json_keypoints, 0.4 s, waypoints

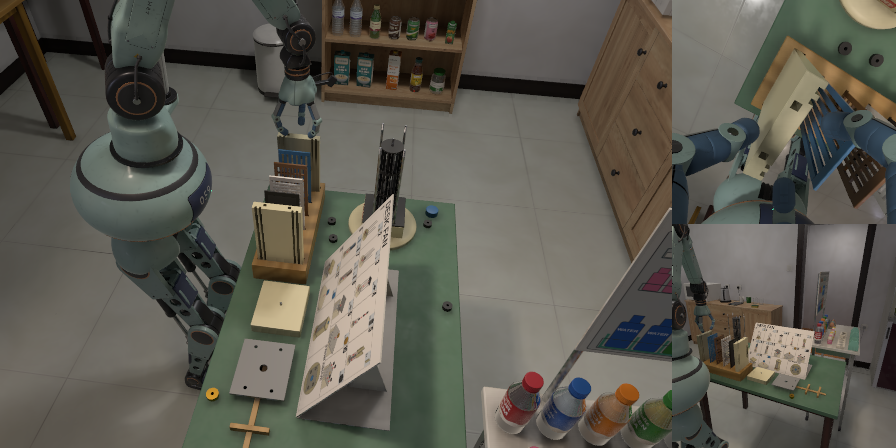R 316 154 263, 0 0 -100, 1 -100 0, 53, tips 0 -29 147, 33 19 147, -32 19 146. Base. Camera 542 -928 1041, -8 69 -72, 99 14 3
{"arm": {"points": [315.4, 153.4, 382.7, 315.4, 190.4, 262.8, 316.1, 117.3, 262.6], "thumb": [0.0, -28.6, 146.9], "index": [32.9, 19.1, 146.9], "middle": [-32.1, 18.5, 146.4]}, "base": [0.0, 0.0, 0.000]}

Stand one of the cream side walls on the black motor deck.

{"arm": {"points": [314.2, 151.7, 350.4, 314.4, 188.7, 230.6, 315.0, 115.6, 230.3], "thumb": [0.0, -27.9, 147.1], "index": [32.7, 19.2, 147.0], "middle": [-32.3, 18.5, 147.1]}, "base": [0.1, -0.3, 0.000]}
